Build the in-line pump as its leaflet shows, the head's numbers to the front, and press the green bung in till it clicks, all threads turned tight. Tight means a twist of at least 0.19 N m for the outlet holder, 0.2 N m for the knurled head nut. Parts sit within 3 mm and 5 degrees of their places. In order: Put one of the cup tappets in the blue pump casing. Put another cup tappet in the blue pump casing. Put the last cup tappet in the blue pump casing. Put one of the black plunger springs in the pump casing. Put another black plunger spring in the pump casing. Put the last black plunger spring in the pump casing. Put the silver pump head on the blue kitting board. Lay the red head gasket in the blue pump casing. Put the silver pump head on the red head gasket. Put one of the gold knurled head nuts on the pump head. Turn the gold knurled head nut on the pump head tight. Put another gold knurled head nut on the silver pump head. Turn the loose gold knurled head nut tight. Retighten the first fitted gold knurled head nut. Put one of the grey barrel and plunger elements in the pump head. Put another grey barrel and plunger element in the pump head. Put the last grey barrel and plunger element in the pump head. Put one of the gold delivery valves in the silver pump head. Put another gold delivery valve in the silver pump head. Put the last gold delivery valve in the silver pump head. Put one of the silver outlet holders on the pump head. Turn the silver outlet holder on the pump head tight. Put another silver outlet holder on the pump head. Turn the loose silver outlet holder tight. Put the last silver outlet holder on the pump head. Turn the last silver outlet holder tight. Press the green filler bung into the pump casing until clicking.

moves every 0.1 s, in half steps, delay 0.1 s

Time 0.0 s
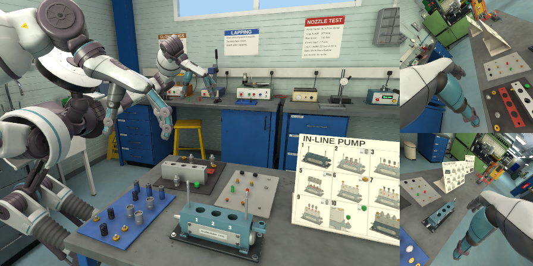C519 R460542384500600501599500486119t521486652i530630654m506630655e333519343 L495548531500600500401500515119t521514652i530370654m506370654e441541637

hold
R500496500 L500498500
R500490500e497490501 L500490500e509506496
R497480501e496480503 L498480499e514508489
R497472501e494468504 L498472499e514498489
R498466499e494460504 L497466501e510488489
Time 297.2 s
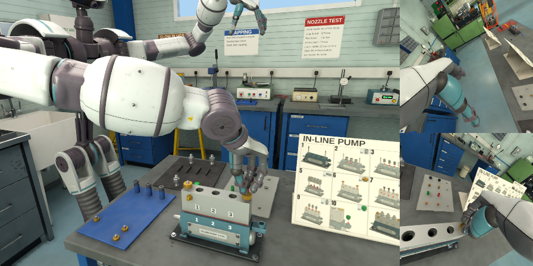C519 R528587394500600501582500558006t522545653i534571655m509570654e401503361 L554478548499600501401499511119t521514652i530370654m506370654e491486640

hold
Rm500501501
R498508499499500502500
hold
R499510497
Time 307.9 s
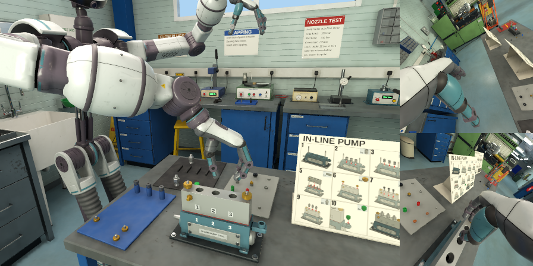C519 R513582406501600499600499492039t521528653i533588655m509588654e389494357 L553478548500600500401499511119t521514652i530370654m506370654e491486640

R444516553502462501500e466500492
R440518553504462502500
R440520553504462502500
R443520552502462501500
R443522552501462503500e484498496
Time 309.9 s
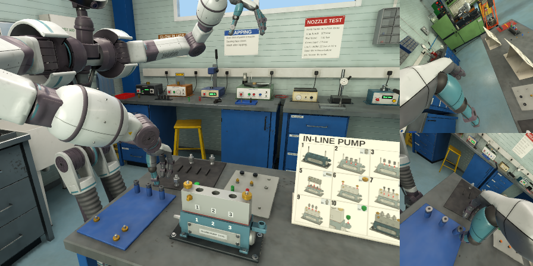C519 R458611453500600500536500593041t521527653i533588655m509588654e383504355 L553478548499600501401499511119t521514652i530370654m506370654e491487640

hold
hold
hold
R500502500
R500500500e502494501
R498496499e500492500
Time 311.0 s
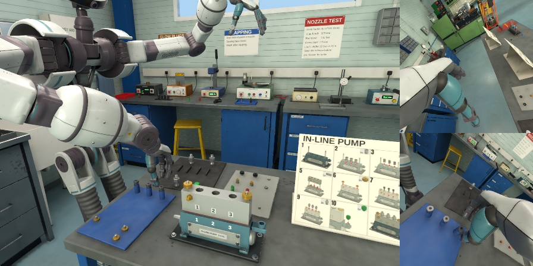C519 R458611453500600500536500593041t521527653i533588655m509588654e383503355 L553478548499600501401499511119t521514652i530370654m506370654e491486640

R499536497t500505500i500495500m500495500
R499544497m500495500
R501538498t500504500i500495500m500495500
R500522500t500504500i500495500m500495500
Ri500495500m500495500
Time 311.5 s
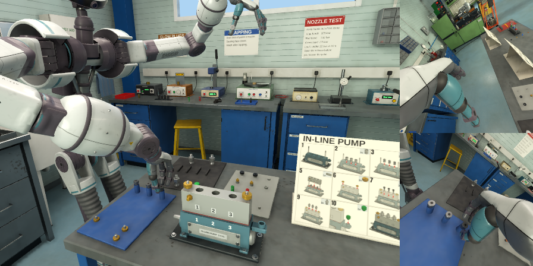C519 R458620453500600500536500593029t521533653i533582655m509582655e385508356 L553478548499600501401499511119t521514652i530370654m506370654e491487640

Rt500503500i500495500m500495500
R500500500t500504500i500495500m500495500
Rt500504500i500495500m500495500
Rt500504500i500495500m500495500
Rt500504500i500495500m500495500
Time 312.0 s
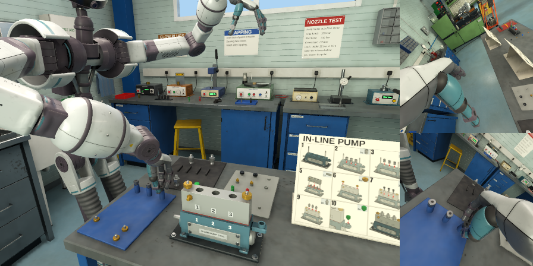C519 R458620453500600500536500593017t521538653i534575655m509575655e385508356 L553478548499600501401499511119t521514652i530370654m506370654e491486640

Rt500499500m500495500
Rt500503499i500498499m500499499
Rt501508498i499497499m500498498
Rt501513496i499496498m500497497
Rt501512497i499495498m500496498
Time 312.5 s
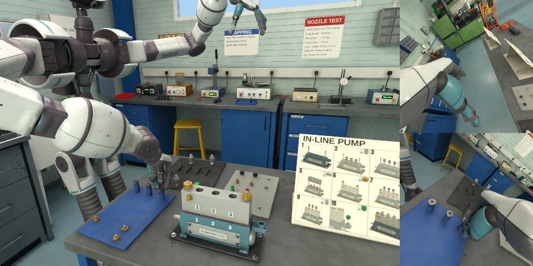C519 R458620453500600500536500593013t521539653i534572655m509571654e385508356 L553478548499600501401499511119t521514652i530370654m506370654e491486640

Rt501511497i499494498m500495498
Ri499493498
hold
hold
R500498500
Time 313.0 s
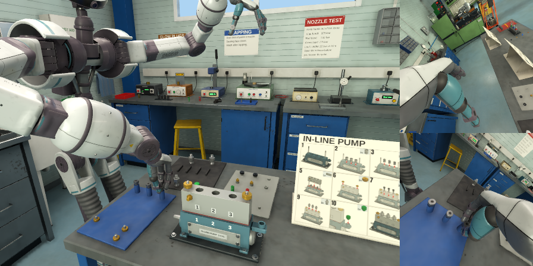C519 R458620453500600500536500593011t522540653i534572655m509572654e385508356 L553478548499600501401499511119t521514652i530370654m506370654e491486640

hold
hold
hold
R500480500e496486498
R500460500e490476497
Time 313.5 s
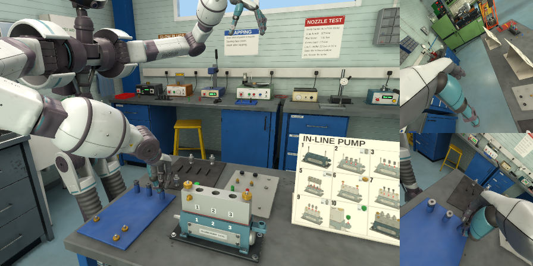C519 R458618453500600500536500593011t522540653i534572655m509571654e385507356 L553478548499600501401499511119t521514652i530370654m506370654e491487640

R500448500e485474495
R500448500e485476495
R516444486e485476495
R536438469e484474496
R549440451e489478499
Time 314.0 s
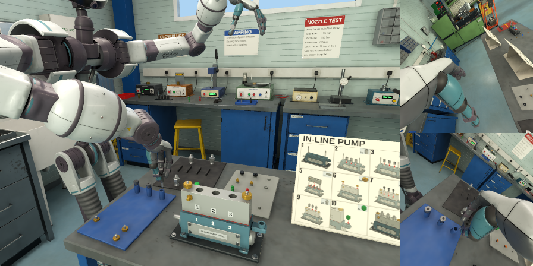C519 R462603450501600500536500593011t522540653i534572655m509571654e380500355 L553478548499600500401499511119t521514652i530370654m506370654e491486640

R561442441e496482498
R569444434e504486500
R573450431e511488501
R575448430e516488504
R571456430e524490505
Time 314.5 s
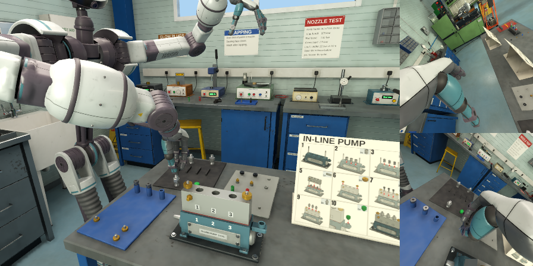C519 R480588432500600500536500593011t522540653i534572655m509571654e382496355 L553478548499600501401499511119t521514652i530370654m506370654e491486640

R573458431e528492507
R574460428500502500500e533494510
R574462428e538494510
R574468428e546496512
R577474427e551498514
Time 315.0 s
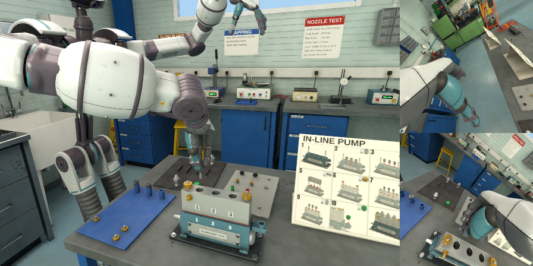C519 R498579416500600501536499593011t522540653i534572655m509571654e388495357 L553478548499600501401499511119t521514652i530370654m506370654e491486640

R578474425e554498518
R570490432e555506521
R560506443e553512520
R539520462
R518530482
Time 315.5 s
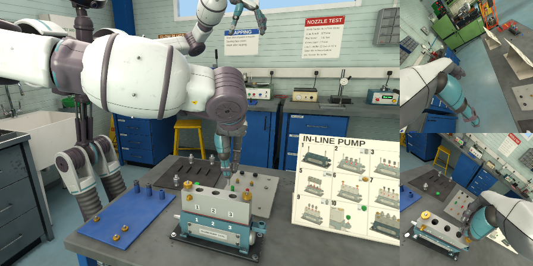C519 R518577398500600501536499593011t522540653i534572655m509571654e404497363 L554478548499600501401499511119t521514652i530370654m506370654e491486640

R505520494
hold
hold
hold
hold
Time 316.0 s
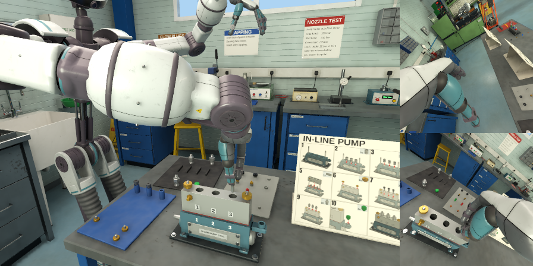C519 R519579397500600500537500593011t522540653i534572655m509571654e405498363 L553478548499600501401499511119t521514652i530370654m506370654e491486640

hold
hold
R500500500
Rt502511497
hold
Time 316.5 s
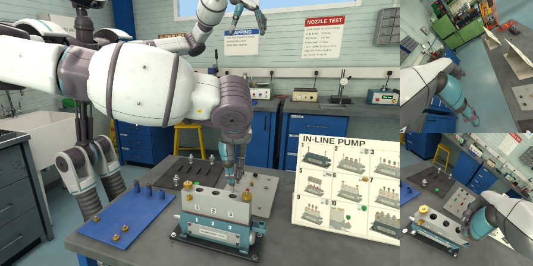C519 R519580397500600500537500593011t522540653i534572655m509571654e405498363 L553478548499600501401499511119t521514652i530370654m506370654e491486640

hold
hold
R502510501
R502518501
R502520501
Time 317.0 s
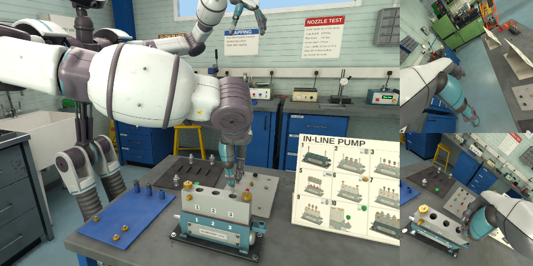C519 R519582397500600500537500593011t522540653i534572655m509571654e405500363 L553478548499600501401499511119t521514652i530370654m506370654e491486640

R503518499
R500526500
R499536502e507512504
R499536502
R502530501
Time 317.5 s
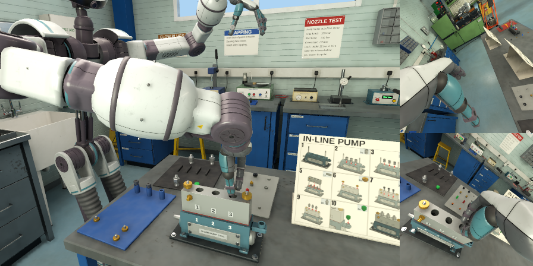C519 R519589397500600500537500593011t522540653i534572655m509571654e407503364 L553478548499600501401499511119t521514652i530370654m506370654e491486640

R501520498
hold
R497506501t499507498m500497499
hold
hold
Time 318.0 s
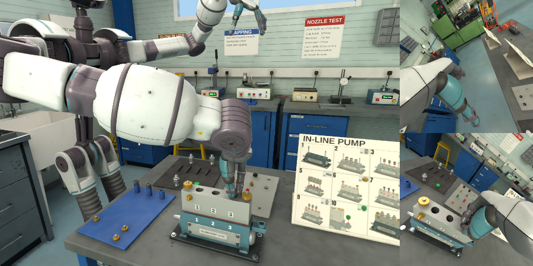C519 R519591397501600500537500593004t523545651i534569654m509569654e407504364 L553478548499600501401499511119t521514652i530370654m506370654e491486640

Rt500505499
hold
R499496497t501503499m500498499
R499488497t501503499i500499500m500498499
R500478500t501503500m500498500
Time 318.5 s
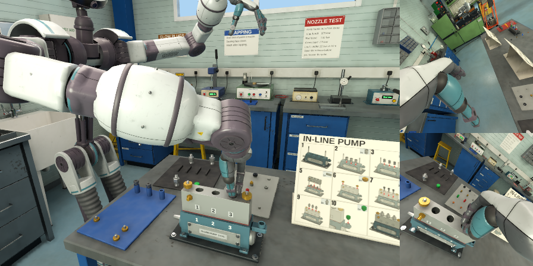C519 R519591397500600500537500593000t522551650i533566653m509566652e407504364 L553478548499600501401499511119t521514652i530370654m506370654e491486640

R502472501t499492504i501503502m500503503
R500474500t499496503i501500501m500500502
R500476500t500499502i500498501m500498501e500482500
R500476500t500505500
R500480500t500505500i500498500
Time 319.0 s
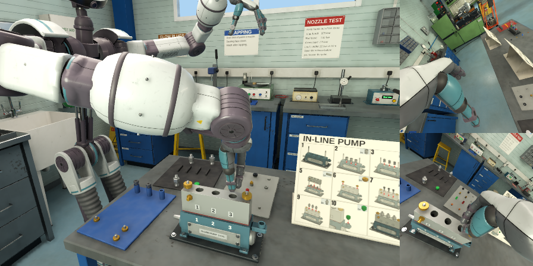C519 R519584397500600500537500593000t521547653i534565655m509565654e406501363 L553478548499600501401499511119t521514652i530370654m506370654e491486640

Rt500504499m500498500
R500498500t501508497i499496498m500496498
Rt501511496i498494498m499495497
R497496501t501509497i499496499m499497498
R492484507t500498499i500506500m500507500
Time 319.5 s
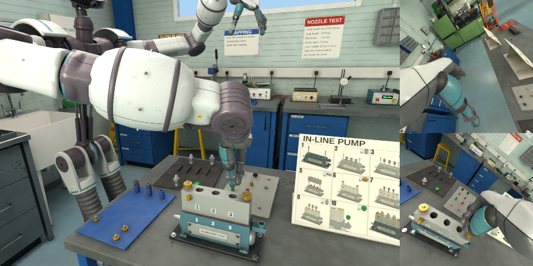C519 R519582397500600500537500593000t521551652i533563654m509563654e405500363 L553478548499600501401499511119t521514652i530370654m506370654e491486640

R480474517500498500500t500483501i501515502m500515501
R460478536500496500500t500476501i501520501m500520501
R437492553500494500500i500518500m500519501e454484481
R426504563500492500500i500511499e449486481
R424510567500492500500e450494484 L500500500
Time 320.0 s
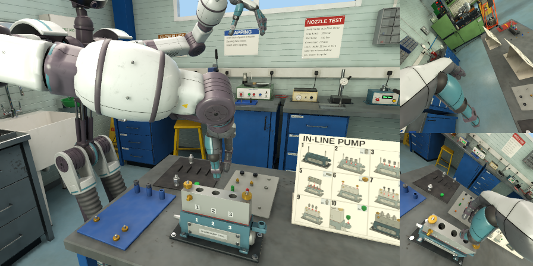C519 R508578406501600499533500594036t521529653i534585655m509586655e398497360 L553478548499600501401499511119t521514652i530370654m506370654e491486640

R423518569502492501500i500502500m500501500e454500486
R422522566502492501500e457504487
R422526566502492501500e462506490
R426524568502492501500e466504492
R424528567502492501500e472506493
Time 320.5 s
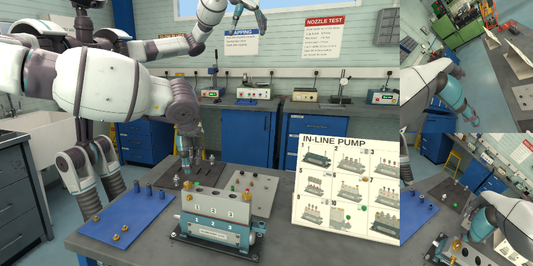C519 R485584425501600499526500597041t521527653i534588655m509589655e384496356 L554478548499600500401499511119t521514652i530370654m506370654e491486640

R425532565502492501500e474510494
R426534563502492501500e478512495
R427534564502492501500e483510498
R425538565501492503500e487512498
R426540563502492501500e491516500
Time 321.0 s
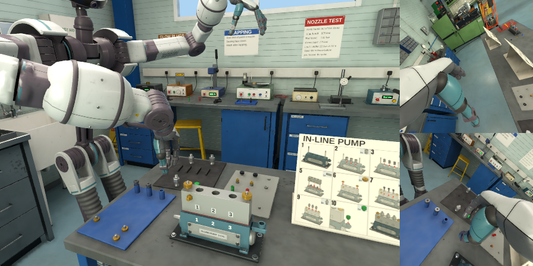C519 R464593443500600499519501598041t521527653i534588655m509589655e378498354 L553478548499600501401499511119t521514652i530370654m506370654e491486640

R428542562502492501500e496516500
R432546560500492500500e503518499
R435548557500492500500e508520502
R447550547502492501500e513520502
R469542527e512518504
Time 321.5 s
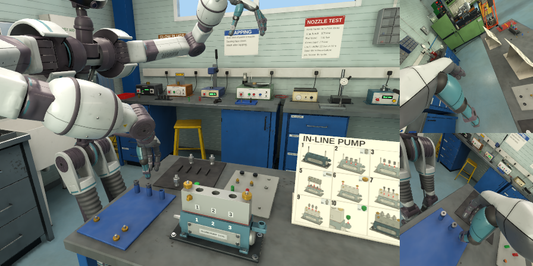C519 R447605457500600499512501599041t521527653i534588655m509589655e379502354 L553479548499600501401499511119t521514652i530370654m506370654e491487640

R485534512
R496516504
hold
hold
hold
hold
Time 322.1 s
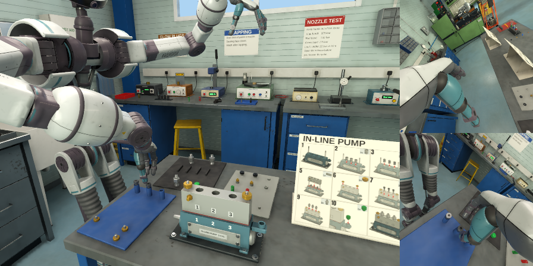C519 R444610459500600500511500599041t521527653i534588655m509589655e381505355 L553478548499600501401499511119t521514652i530370654m506370654e491486640

R498520499t500501500i500499500m500498500
R499540497t500505500i500495500m500495500
R498546499t500505500m500495500
R501538498t500505500i500494500m500494500
R500522500t500504500i500494500m500494500
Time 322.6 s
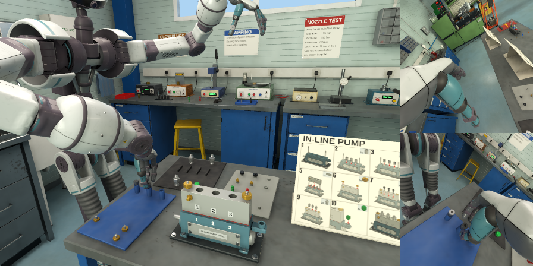C519 R444618459500600500511500599032t522532653i534584655m509584655e382509356 L554478548499600501401499511119t521514652i530370654m506370654e491486640

Rt500504500i500494500m500494500
Rt500504500i500494500m500494500
R500500500t500504500i500494500m500494500
Rt500504500i500494500m500494500
Rt500504500i500494500m500494500
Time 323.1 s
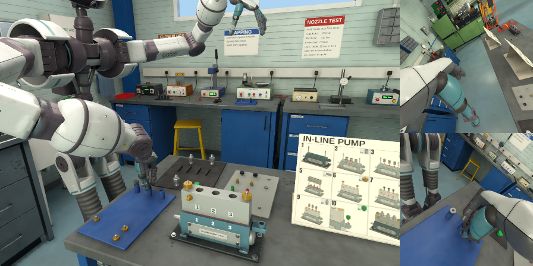C519 R444619459500600500511500599016t522538653i534574655m509574655e383510356 L553478548499600501401499511119t521514652i530370654m506370654e491486640

Rt499500500i500494500m500497500
Rt500503499i499498499m500498499
Rt500508498i499498499m500497498
Rt501512497i499497498m500496497
Rt501509498m500497498
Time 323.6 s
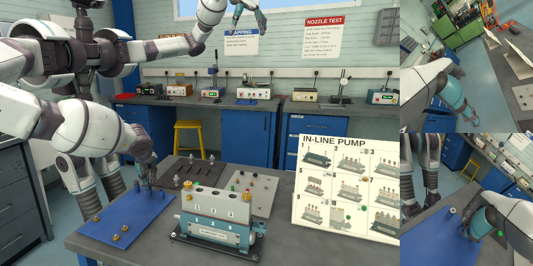C519 R444620459500600500511500599012t522539653i534571655m509572655e383510356 L553478548499600501401499511119t521514652i530370654m506370654e491486640

Rm500496498
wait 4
R498500499
hold
hold
hold
R500482500
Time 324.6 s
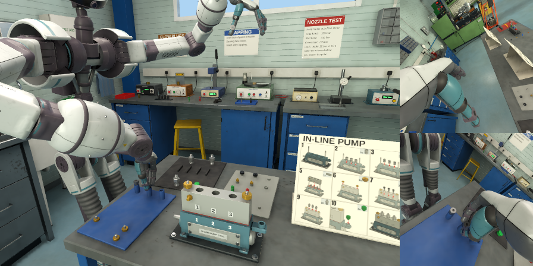C519 R444620459500600500511500599011t522540653i534571655m509572654e383510356 L553478548499600501401499511119t521514652i530370654m506370654e491486640

R500462500e493476496
R500450500
R503448499t500509497
R512446490500502500500
R525442477500504500500t500508498
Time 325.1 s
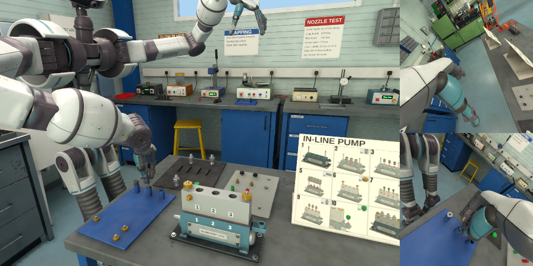C519 R444610459500600500511500599011t522540653i534571655m509572654e380505355 L553478548499600501401499511119t521514652i530370654m506370654e491486640

R541442458499506502500e484470496
R557442446499508502500t500509498i499495498m499495498e488468496
R564444440500508500500t501511497e490476497
R565448437500508500500e494482499
R566450435500508500500e500484500
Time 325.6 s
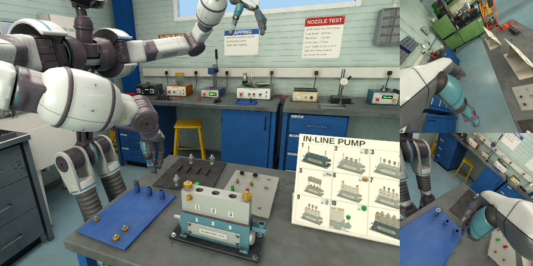C519 R456595448500600500517500599011t522540653i534571654m509572654e376498354 L553478548499600501401499511119t521514652i530370654m506370654e491486640

R569450434500508500500e506484501
R566456435499510502500e513486502
R569456434498510499500e516486504
R570460432498508499500e520488505
R570464432500508500500e524490505
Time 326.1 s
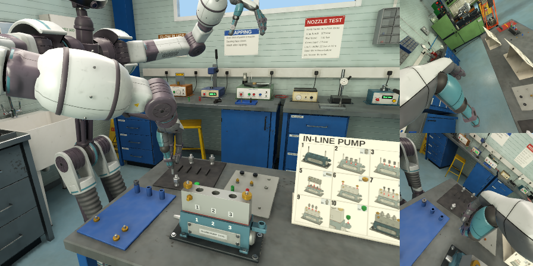C519 R477581429500600500525500597011t522540653i534571654m509572654e378494354 L553478548499600501401499511119t521514652i530370654m506370654e491486640

R571466430500508500500e530490506
R571472430498508499500e532494507
R574476430498510499500e538496508
R574484430498510499500e542496510
R563504438497508501500e544506511
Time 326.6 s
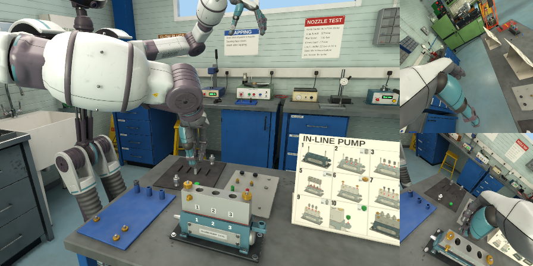C519 R495573412500600501532499595011t522541653i534571654m509572654e385493356 L553478548500600501401500511119t521514652i530370654m506370654e491486640

R552516450498506499500e537510512
R531528469e525512508
R513536487
R502526496
hold
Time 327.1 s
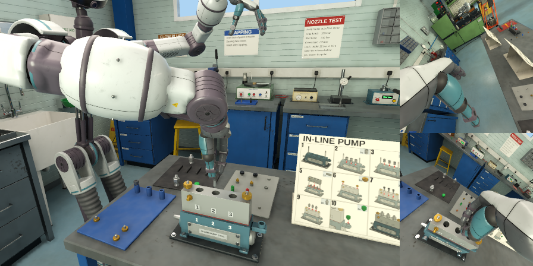C519 R507578401499600501536500593011t522541653i534571654m509572654e394496359 L554479548499600501401499511119t521514652i530370654m506370654e491486640

hold
hold
hold
hold
R504506502
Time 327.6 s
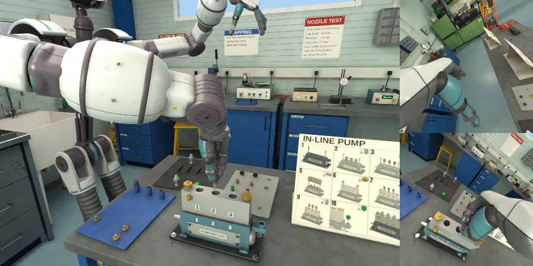C519 R506579401500600500536500593011t522541653i534571654m509572654e394496359 L553478548499600501401499511119t521514652i530370654m506370654e491486640

R506510505
R504508504
hold
R500500500
hold
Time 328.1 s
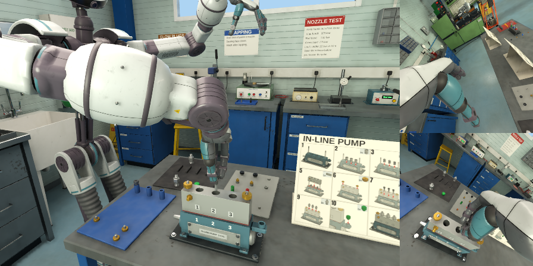C519 R507580402500600500536500593011t522541653i534571654m509572654e395497359 L554478548499600501401499511119t521514652i530370654m506370654e491486640

hold
R499506502
R499514502t500510497
R500518500
R502518501
R500526500
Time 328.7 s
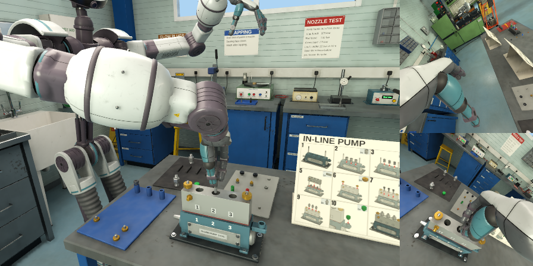C519 R507583402500600500536500593010t522541653i534571654m509572654e395499359 L554478548499600501401499511119t521514652i530370654m506370654e491486640

R500534500e505510503
R500534500e507508504
R502526501
R500516500
hold
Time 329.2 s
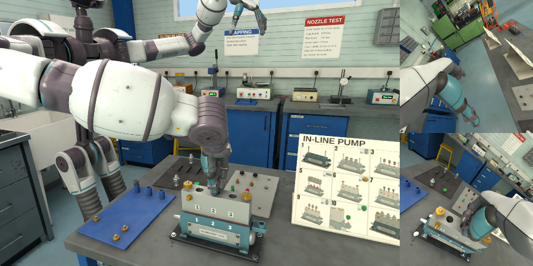C519 R508591402500600500536500593008t522542652i534570654m508571654e397501360 L553478548499600501401499511119t521514652i530370654m506370654e491486640

R498504499i499496499m500496498
Rt500504500i499497500m500497499
Rt500502500i499498500m501498499
Rt500504499i499498499m501497499 L500500500
Ri499498499m500496499
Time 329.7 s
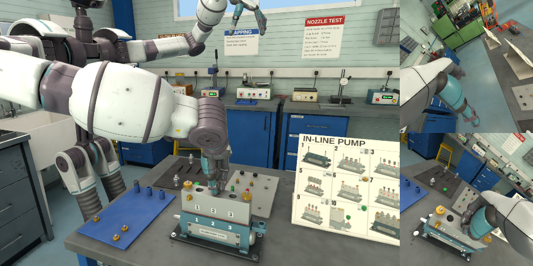C519 R507591402500600500536500593000t522547651i533567654m509568653e397501360 L553478548499600501401499511119t521514652i530370654m506370654e491486640

Rt500503500i500498500
Rt500502500m500499500
Rt500498501i500504501m500504501
R500500500t500490501i501511501m501511501
Rt500487502i501515501m500514501
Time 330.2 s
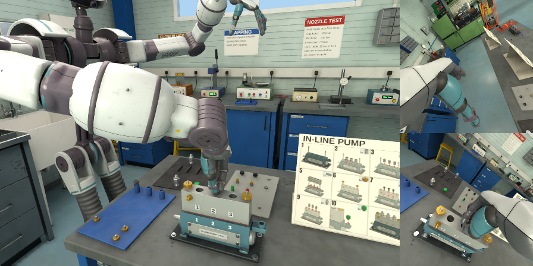C519 R507591402500600500536500593000t522548651i533567653m509568653e397501360 L553478548499600501401499511119t521514652i530370654m506370654e491486640

Rt500488502i501513501m500511501
hold
hold
Rt500499500
hold
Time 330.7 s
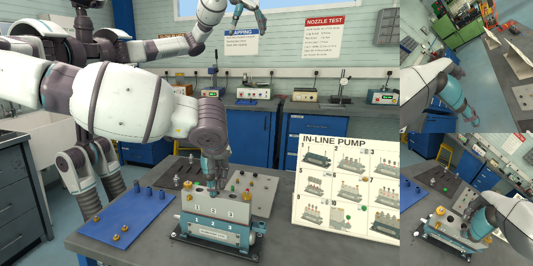C519 R507591402500600500536500593026t522535653i534581654m509581654e397501360 L553478548499600501401499511119t521514652i530370654m506370654e491486640

Ri500499500
hold
hold
hold
hold
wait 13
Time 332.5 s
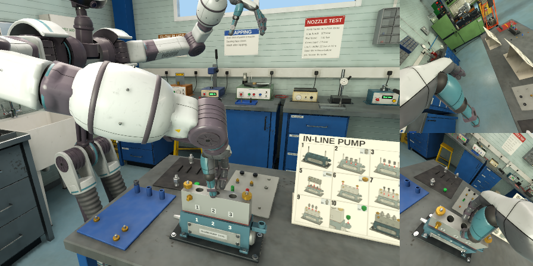C519 R507591402500600500536500593025t522535653i534580654m509581654e397501360 L553478548499600501401499511119t521514652i530370654m506370654e491486640

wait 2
R499482502t500497500i500504500m500503500
R493462505500498500500t500493500i500507500m500507500
R477452520500490500500t500493500i500507500m500507500
R456460538500480500500e478478491
R435474557500474500500i500502500e473480491
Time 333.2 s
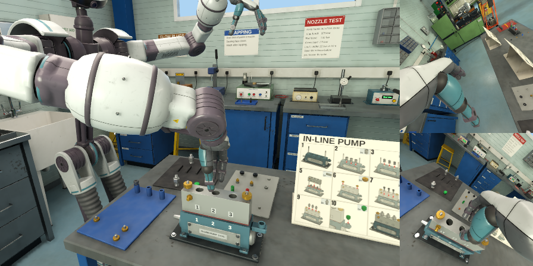C519 R504583405500600500531500595039t521528653i534587654m509588654e393498358 L553478548499600501401499511119t521514652i530370654m506370654e491486640

R421488568499470502500e469490491
R418498570501468503500e472496493
R417510572501468503500e479502494
R417516572501468503500e482506495
R419518571502468501500e486506497
